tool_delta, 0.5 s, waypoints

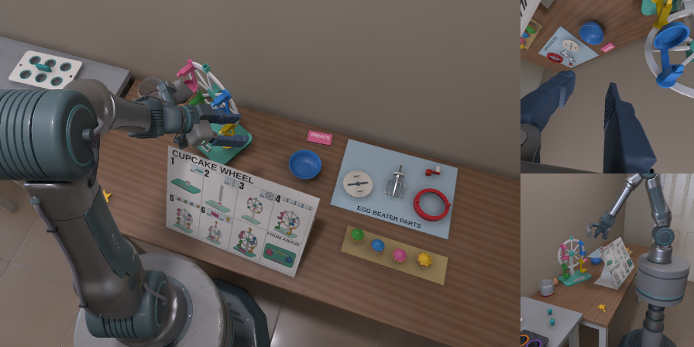R -90 841 551, 69 62 37, -37 -14 92, 51. Base. Camera 1161, -3 90 43, 100 3 0

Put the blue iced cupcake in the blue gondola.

R394358590542495547500 B500500500
